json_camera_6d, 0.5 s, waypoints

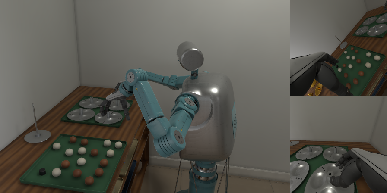R -193 -21 1988, -30 92 -25, -90 -19 39, 35, tips 15 21 124, 21 70 125, 4 72 125. L -129 83 1156, -2 92 38, 92 17 -35, 96, tips 15 12 123, 21 -106 124, 4 -106 125. Base. Camera 841, 2 -92 -38
{"right": {"position": [-0.193, -0.021, 1.988], "rotation": [-0.313, -0.338, -0.887, -0.902, -0.185, 0.389], "gripper": 0.035, "thumb": [0.015, 0.021, 0.124], "index": [0.021, 0.070, 0.125], "middle": [0.004, 0.072, 0.125]}, "left": {"position": [-0.129, 0.083, 1.156], "rotation": [0.383, -0.345, 0.857, 0.923, 0.166, -0.346], "gripper": 0.096, "thumb": [0.015, 0.012, 0.123], "index": [0.021, -0.106, 0.124], "middle": [0.004, -0.106, 0.125]}, "base": [0.000, 0.000, 0.000]}

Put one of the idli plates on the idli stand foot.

{"right": {"position": [-0.195, -0.007, 1.987], "rotation": [-0.307, -0.337, -0.890, -0.906, -0.182, 0.382], "gripper": 0.035, "thumb": [0.015, 0.022, 0.124], "index": [0.021, 0.072, 0.125], "middle": [0.004, 0.071, 0.125]}, "left": {"position": [-0.129, 0.083, 1.156], "rotation": [0.383, -0.345, 0.857, 0.923, 0.167, -0.346], "gripper": 0.096, "thumb": [0.015, 0.012, 0.123], "index": [0.021, -0.106, 0.124], "middle": [0.004, -0.106, 0.125]}, "base": [0.000, 0.000, 0.000]}
